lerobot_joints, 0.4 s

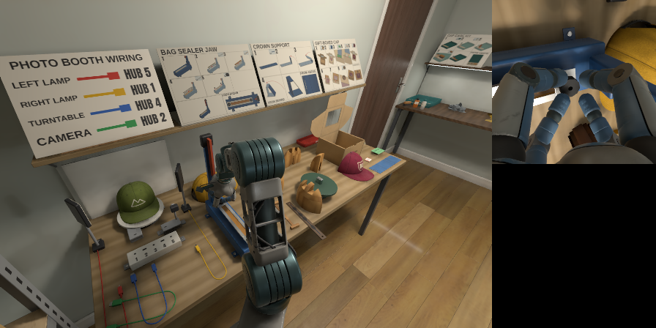R joints 70 -37 16 112 -6 30 37, 507 -380 121, 35 -13 -93, 35 -90 26, 28, tips 0 -24 158, 22 0 158, 0 22 158, -21 0 156. Torso joints 538. Base. Head -52 33. Camera -7 93 750, 51 -66 -55, -79 -61 0
{"j1.pos": 70.2, "j2.pos": -36.5, "j3.pos": 16.3, "j4.pos": 111.9, "j5.pos": -5.9, "j6.pos": 30.3, "j7.pos": 37.1, "grip.pos": 17, "thumb_x.pos": 0.0, "thumb_y.pos": -24.1, "thumb_z.pos": 158.4, "index_x.pos": 22.2, "index_y.pos": 0.0, "index_z.pos": 157.7, "middle_x.pos": 0.0, "middle_y.pos": 22.4, "middle_z.pos": 157.6, "ring_x.pos": -20.6, "ring_y.pos": 0.0, "ring_z.pos": 156.1, "t1.pos": 537.9, "forward.pos": 0.0, "left.pos": 0.0, "turn_left.pos": 0.0, "pan.pos": -52.2, "tilt.pos": 33.2}

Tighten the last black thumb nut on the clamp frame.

{"j1.pos": 67.2, "j2.pos": -32.3, "j3.pos": 15.3, "j4.pos": 114.3, "j5.pos": -7.3, "j6.pos": 29.3, "j7.pos": 86.1, "grip.pos": 16, "thumb_x.pos": 0.0, "thumb_y.pos": -22.9, "thumb_z.pos": 157.4, "index_x.pos": 21.8, "index_y.pos": 0.0, "index_z.pos": 157.6, "middle_x.pos": 0.0, "middle_y.pos": 22.1, "middle_z.pos": 157.5, "ring_x.pos": -23.6, "ring_y.pos": 0.0, "ring_z.pos": 158.7, "t1.pos": 537.7, "forward.pos": 0.0, "left.pos": 0.0, "turn_left.pos": 0.0, "pan.pos": -52.2, "tilt.pos": 33.4}
